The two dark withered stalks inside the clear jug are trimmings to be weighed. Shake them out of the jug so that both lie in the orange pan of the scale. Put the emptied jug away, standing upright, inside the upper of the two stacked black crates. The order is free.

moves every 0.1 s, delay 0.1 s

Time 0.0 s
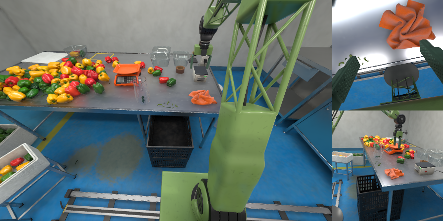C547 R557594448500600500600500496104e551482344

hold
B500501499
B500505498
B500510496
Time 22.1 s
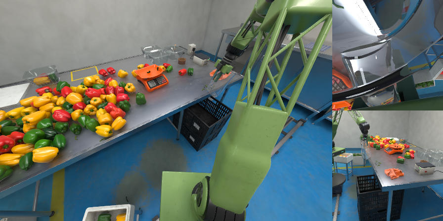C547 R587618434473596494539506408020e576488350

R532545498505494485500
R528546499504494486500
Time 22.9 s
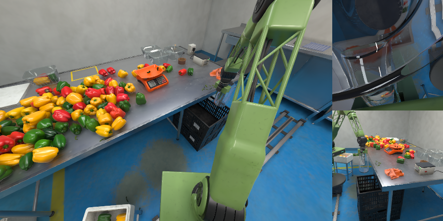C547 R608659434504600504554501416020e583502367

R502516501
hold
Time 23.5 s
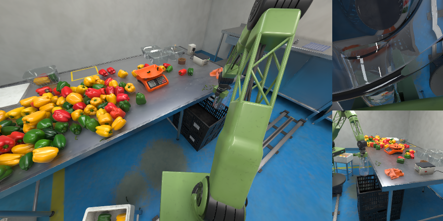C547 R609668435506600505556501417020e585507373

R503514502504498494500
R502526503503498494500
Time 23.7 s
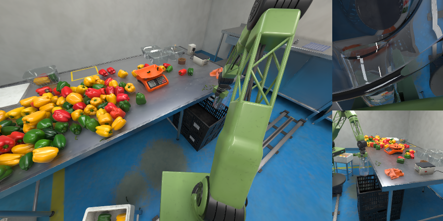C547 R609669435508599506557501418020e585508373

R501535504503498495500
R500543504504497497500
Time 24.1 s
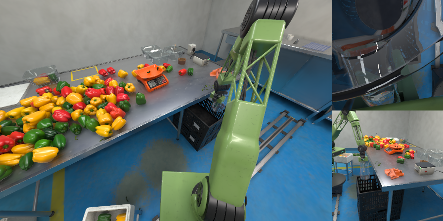C547 R609684436512599511560501420020e586517382

R502531504502497499500
R503526504502497499500
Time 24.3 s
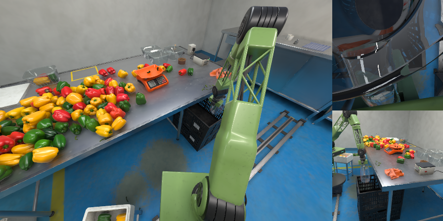C547 R609694436512598513562503422020e588524388

R505526505501496499500
R506527507500494498500
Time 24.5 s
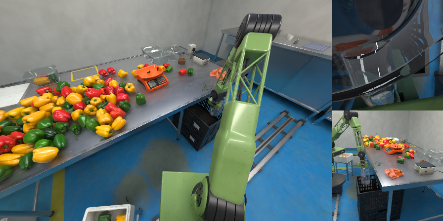C547 R609701437511598514564504423020e590530392

R507527508500494497500
R508528508500494497500
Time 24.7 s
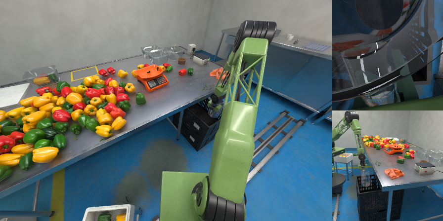C547 R610708437511599513567503426020e592536396

R508528508499495496500
R506524507
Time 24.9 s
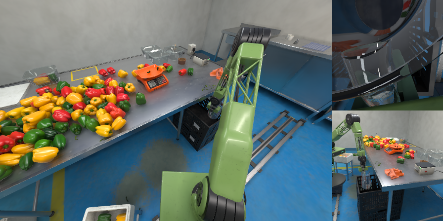C547 R611716438511599513571501429020e594542400

R504518508501499497500
R505514509502502497500
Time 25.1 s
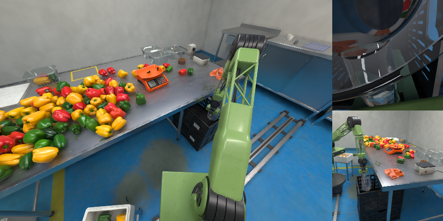C547 R612723438512599511572499431020e595548403

R505515512503505498500
R507520515504508498500
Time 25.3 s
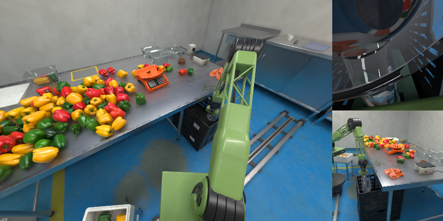C547 R613727439513598511572498430020e596552405

R510526519504510499500
R511533521503511499500
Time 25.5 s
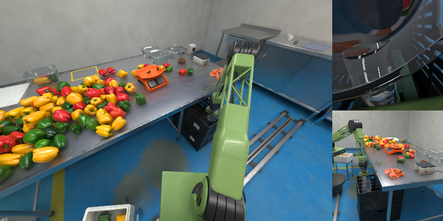C547 R614732442514598513568500426020e596557408

R511536520503510499500
R506536516501506499500
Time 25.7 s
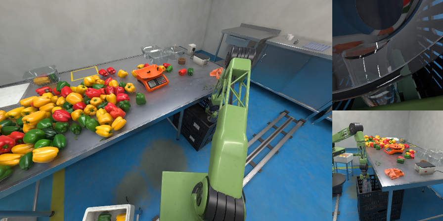C547 R616740445514598513561501421020e598565411

R502533510500503499500
R499528506499502499500
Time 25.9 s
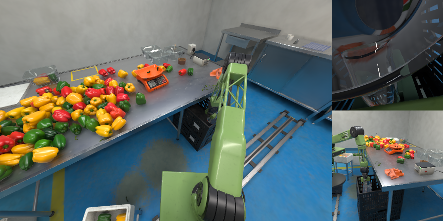C547 R617749448514598512557502418020e599574414

R499524505
R499519504500500498500
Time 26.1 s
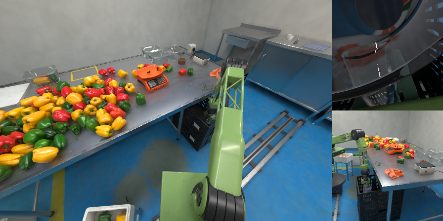C547 R617756448514598511556501417020e600581417

R500516504
R501511503
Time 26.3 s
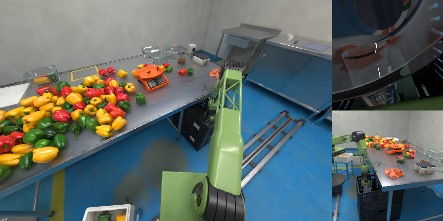C547 R617761449514599510556500417020e600586418

R502506503500500499500
R501501503
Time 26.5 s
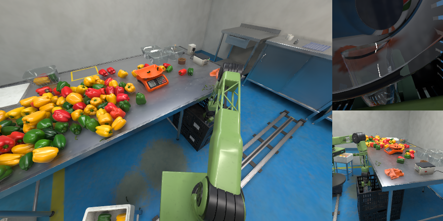C547 R616765449514599510556500417020e600589419

hold
R501496504502500497500
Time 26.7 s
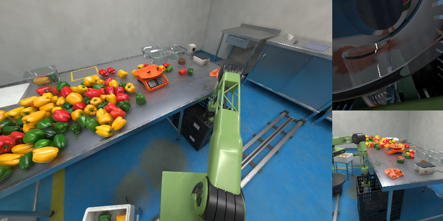C547 R616766448513599509556500417020e600591419

R502496504
hold
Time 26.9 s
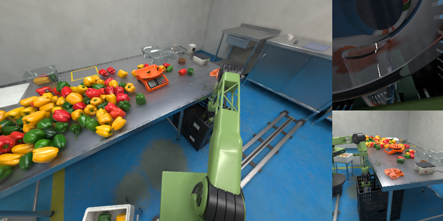C547 R616766448514599509556500417020e600591419

hold
hold
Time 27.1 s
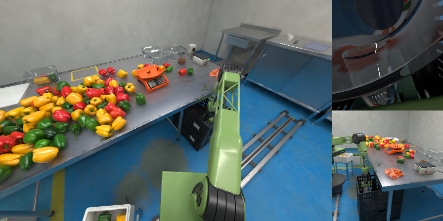C547 R616766449514599510556500417020e600591419

R501497503501500497500
R501499503500500499531
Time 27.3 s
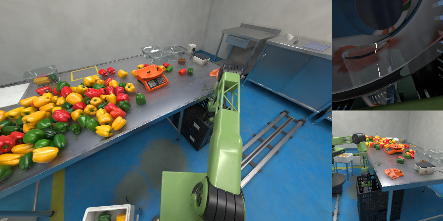C547 R616766449514599510556500417020e600591419

hold
hold
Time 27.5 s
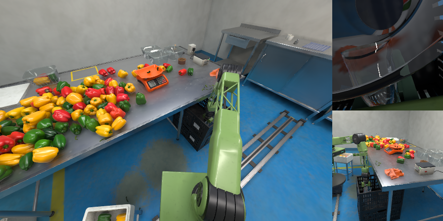C547 R616766449514599509556500417021e600591420

hold
hold
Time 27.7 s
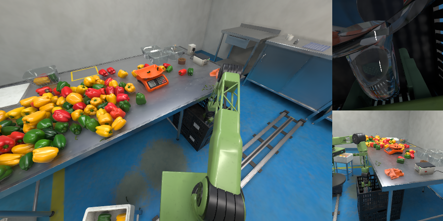C547 R617766449515598510556500417043e600591420

R501500501
R501496501
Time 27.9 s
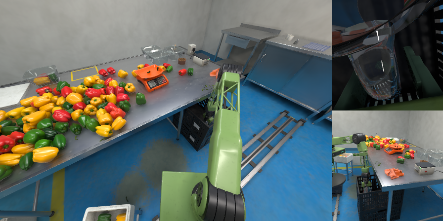C547 R617766449515598510556500417052e600591420

R501489501
R500477501501500499500
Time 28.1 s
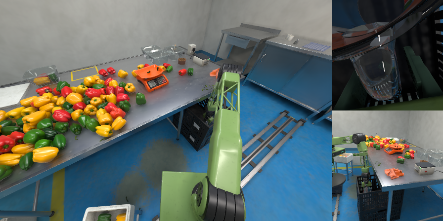C547 R617765449515598510556500417052e600590419

R500466501
R500457500501500499500
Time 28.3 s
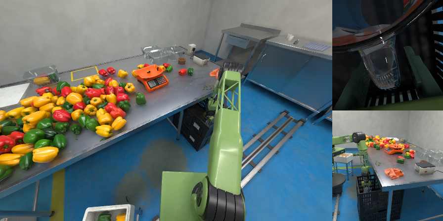C547 R617761450515598510556500417052e599586418

R500453498501500499500
R499452496501500499500
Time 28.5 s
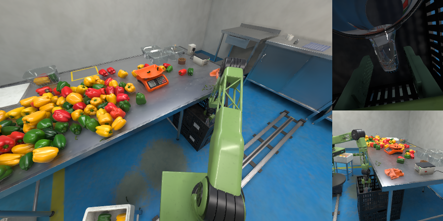C547 R617752450516598511556500417052e598578416

R498451492501500499500
R496450488501500499503
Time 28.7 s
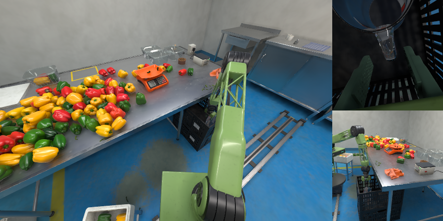C547 R617741450517598512556501417052e597568413

R495450486
R494451484500500500504
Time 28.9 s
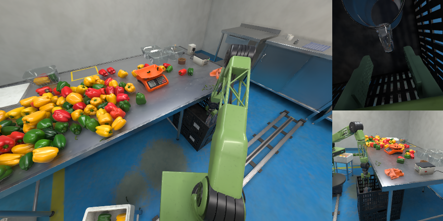C547 R616730447518598513556501417053e595557408

R494454482500500500500
R494460483
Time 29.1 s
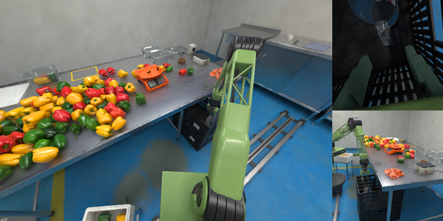C547 R615720444518597514556501417057e593547403

R496471486500500499500
R497483491
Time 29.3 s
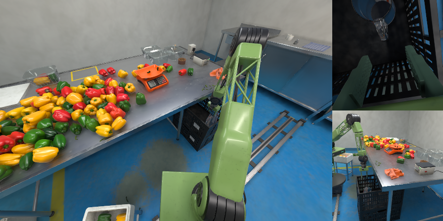C546 R614710441518597514556501417057e591539398

R499493496500500500500
R500499499
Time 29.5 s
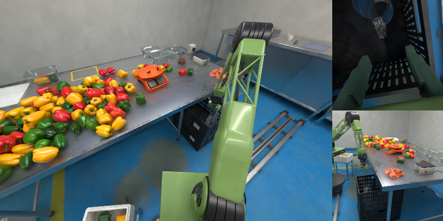C547 R613706438519597514556501417057e590534396

hold
hold
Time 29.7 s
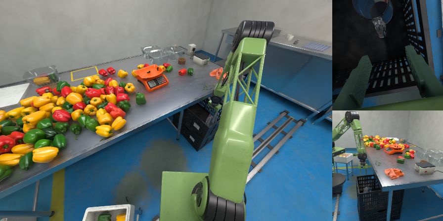C547 R613706438519597514556501417057e590534395

hold
hold
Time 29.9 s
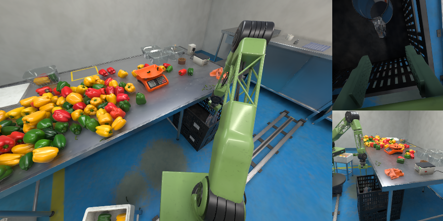C547 R613706438519597514556501417057e590534395

hold
hold
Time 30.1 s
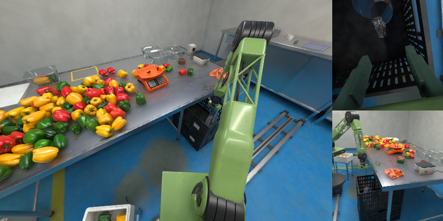C547 R613706438519597514556501417057e590534395

hold
hold
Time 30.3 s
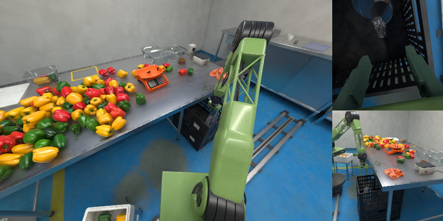C547 R613706438519597514556501417057e590534395

hold
hold
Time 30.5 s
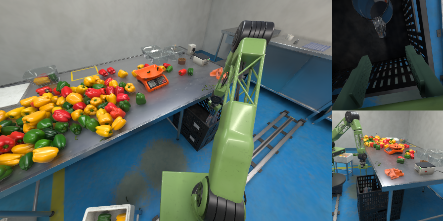C547 R613706438519597514556501417057e590534395

done
